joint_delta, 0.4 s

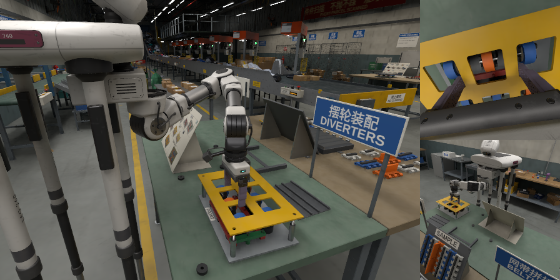R joints -28 108 91 140 79 76 69, 473 -213 108, 1 -1 -100, -1 100 -1, 102. Torso joints 682. Base. Camera 217 -794 534, 27 89 -36, 96 -29 -1

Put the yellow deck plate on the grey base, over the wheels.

R503503504502507500494490 B500500500
